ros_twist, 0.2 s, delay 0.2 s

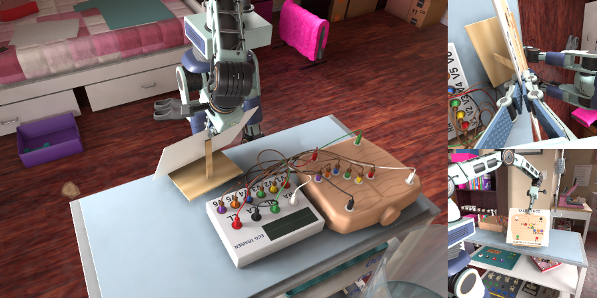R 498 -264 246, -50 4 -87, -86 -15 49, 2. Base. Camera 1157 -542 860, -65 31 -69, 43 90 0

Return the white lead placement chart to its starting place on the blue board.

twist: {linear: {x: 0.028, y: 0.089, z: -0.015}, angular: {x: 0.01, y: 0.03, z: -0.63}}
gripper: {position: 0.000}
cmd_vel: {linear: {x: 0.000, y: 0.000}, angular: {z: 0.00}}
